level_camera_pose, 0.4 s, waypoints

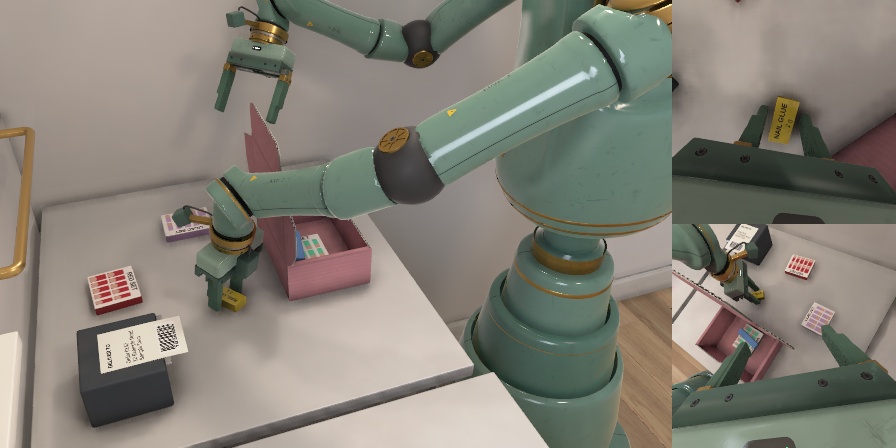R -160 480 1044, -29 78 -56, -88 1 47, 100. L -181 695 795, -19 98 11, 52 0 85, 44. Base. Camera 712, 0 57 82, 100 0 0
R460620511471578444412501547100 L455674449481598511552500585044 B500500500

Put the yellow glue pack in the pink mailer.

L455674449481598511552501585032
